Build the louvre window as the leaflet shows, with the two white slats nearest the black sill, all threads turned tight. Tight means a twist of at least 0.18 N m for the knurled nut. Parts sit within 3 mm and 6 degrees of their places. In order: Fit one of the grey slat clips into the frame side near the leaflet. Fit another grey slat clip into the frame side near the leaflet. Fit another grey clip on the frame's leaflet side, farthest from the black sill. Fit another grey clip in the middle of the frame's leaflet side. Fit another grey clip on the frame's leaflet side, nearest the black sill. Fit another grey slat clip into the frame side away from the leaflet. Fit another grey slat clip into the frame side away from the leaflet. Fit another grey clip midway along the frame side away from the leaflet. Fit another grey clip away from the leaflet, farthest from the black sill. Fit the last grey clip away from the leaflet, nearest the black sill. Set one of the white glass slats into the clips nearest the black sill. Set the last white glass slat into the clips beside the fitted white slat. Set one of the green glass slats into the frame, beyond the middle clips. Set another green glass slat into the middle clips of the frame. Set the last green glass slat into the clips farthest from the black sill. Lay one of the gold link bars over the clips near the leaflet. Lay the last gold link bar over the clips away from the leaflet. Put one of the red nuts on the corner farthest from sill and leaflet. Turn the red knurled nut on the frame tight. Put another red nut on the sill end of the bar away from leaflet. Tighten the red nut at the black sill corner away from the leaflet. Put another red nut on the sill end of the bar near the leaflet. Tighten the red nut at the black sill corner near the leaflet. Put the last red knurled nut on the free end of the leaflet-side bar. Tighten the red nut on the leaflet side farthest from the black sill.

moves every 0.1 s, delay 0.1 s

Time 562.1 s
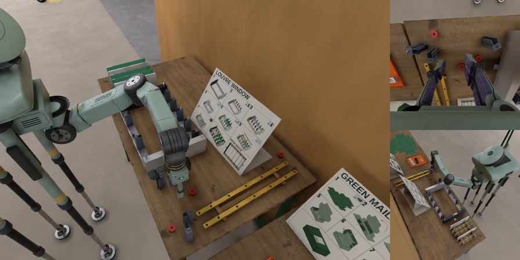C547 R490685348499600500459500591042e451641427

R520511472500501499500
R511515486
R505514496
R502508499
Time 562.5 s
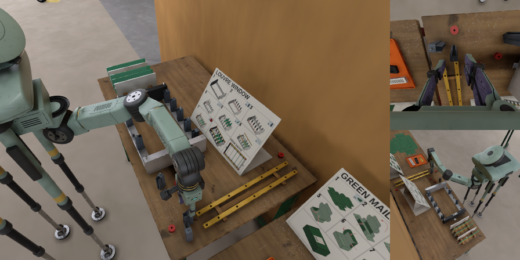C547 R498689335499600501459499591042e453645411

hold
hold
R500500501
R500508501500500499491
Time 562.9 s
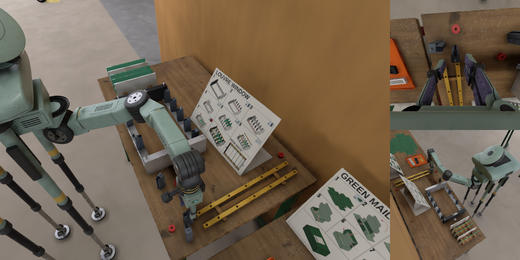C547 R498691335500600500459500591042e453646411

R500521501500499499500
R500530500
R500530500
R500520500499500500467
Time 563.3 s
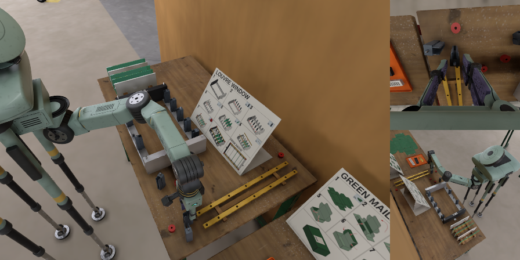C547 R499699335501600500458500591033e454649413

R500509500
R501502500500500500500
hold
hold
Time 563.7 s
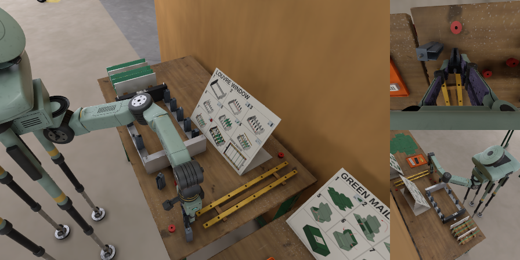C547 R499704335501600500459501591022e455652414

hold
hold
hold
R499493501500499500500
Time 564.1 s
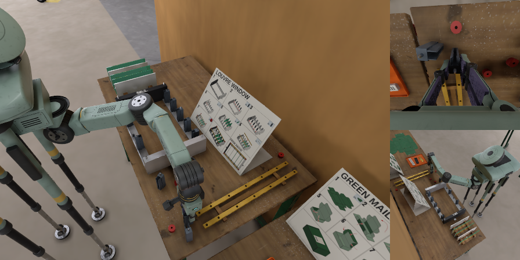C547 R499704335501600500459500591021e455652414

R498482503500498500500
R494474515500489500500
R487474533500475500500
R481478547500465500500
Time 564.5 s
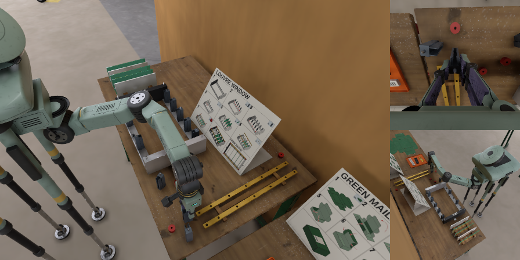C547 R498698338501600500453500588021e454648416

R478480552500462501500
R477479553500460502500
R477480553500460502500e480489550
R476480553501460501500e477491548
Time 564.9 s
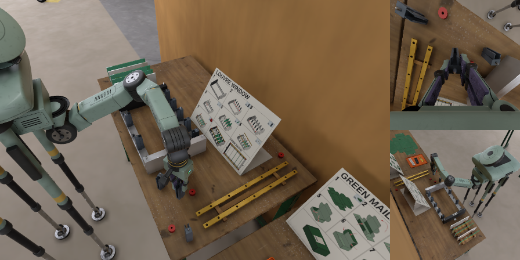C547 R489689358502600500414502551021e447639438

R476481552501460501500e476497547
R475480553500459501500e472496546
R474482554500458501500
R473486554501458502500e460489542
